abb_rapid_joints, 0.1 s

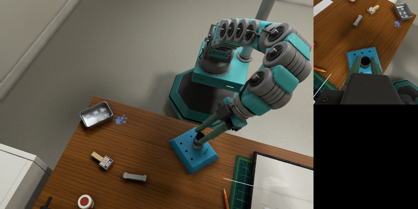R joints -3 14 -8 3 -24 37 62, 696 8 99, 31 -51 -80, -86 -51 0, 26. Torso joints 210. Camera 1046 -22 774, -51 -16 -84, -31 95 1
MoveAbsJ [-2.7,13.7,-8.2,3.3,-24.5,37.1,62.4], vmax, fine, tool0;
g_MoveTo 25.5;
Set_torso [209.8];

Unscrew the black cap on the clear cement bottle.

MoveAbsJ [-4.3,10.6,-6.2,8.4,-20.1,31.5,54.4], vmax, fine, tool0;
g_MoveTo 0.0;
Set_torso [208.7];
